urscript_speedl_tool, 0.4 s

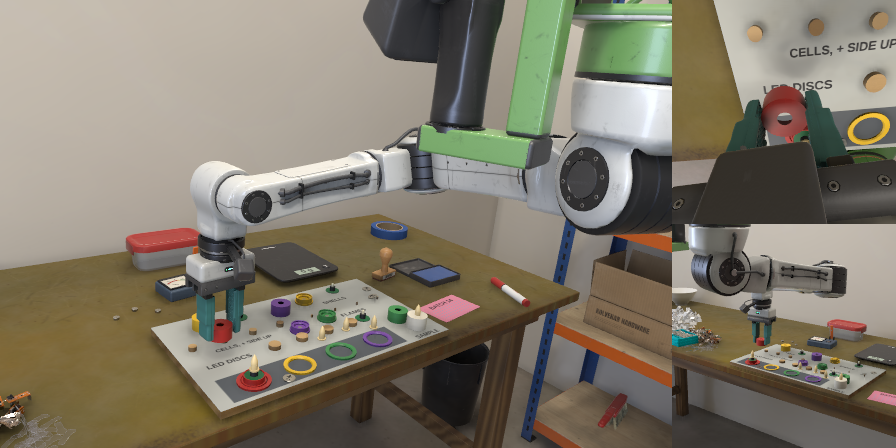R -153 414 762, 0 100 0, 73 0 68, 38. Camera 1234, 2 29 96, 100 -7 0

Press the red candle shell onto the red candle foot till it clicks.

speedl(in_tool([-0.160, 0.026, -0.023, 0.00, 0.00, 0.00]), a=5)
rq_move(182)
